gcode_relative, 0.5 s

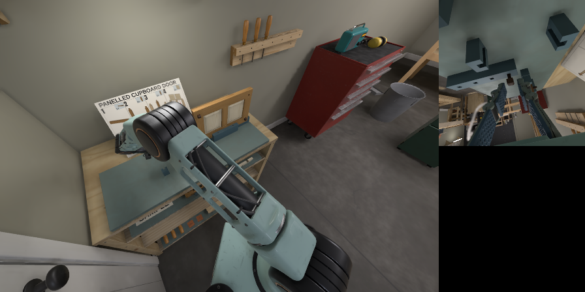R 404 427 908, 57 -51 -64, 67 75 0, 28. Base. Camera -7 154 1524, 60 16 -79, 26 -97 0

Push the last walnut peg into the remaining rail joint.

G91 G1 X0.9 Y-0.2 Z-1.1 A0.4 B0.1 C-0.1 S0.0
